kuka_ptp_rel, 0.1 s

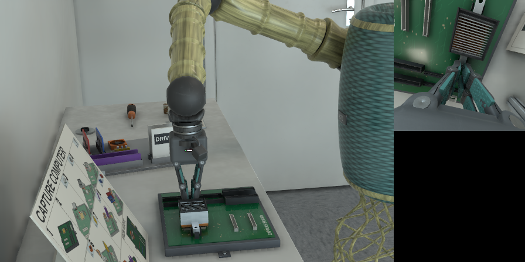R joints 115 0 67 92 -64 -68 -5, 643 256 57, 0 1 -100, 100 -5 0, 7. Torso joints 521. Camera 766 1522 626, -11 -94 -31, -99 12 -3

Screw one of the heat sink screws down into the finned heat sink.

PTP_REL {A1 1.42, A2 -0.75, A3 -1.40, A4 0.23, A5 1.58, A6 1.52, A7 10.76}
GRIP(0.0)
